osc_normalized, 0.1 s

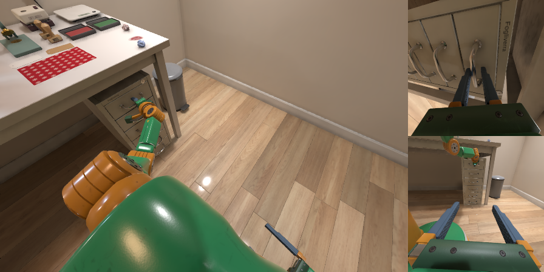R 206 -101 482, 17 97 -14, 98 -18 -4, 80. L 312 629 554, 13 93 -33, 0 34 94, 23. Camera 107 45 1028, 44 35 -82, 62 -78 0

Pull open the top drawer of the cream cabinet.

[0.000, 0.000, 0.000, 0.000, 0.000, 0.000, -1.00, -0.001, 0.002, -0.001, 0.000, 0.000, 0.000, 1.00]
